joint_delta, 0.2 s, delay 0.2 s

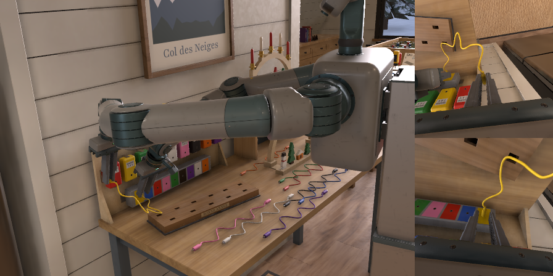R joints 80 -3 -111 60 -121 64 -89, 773 65 79, 48 -11 -87, 22 98 0, 26. L joints 89 35 -96 80 -98 71 -147, 761 247 212, 25 -5 -97, 23 97 0, 11. Torso joints 798. Base. Camera -190 1199 784, 48 -82 -32, -87 -49 -5

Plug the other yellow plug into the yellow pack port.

R581601507754495586607500 L484469507449520482386489
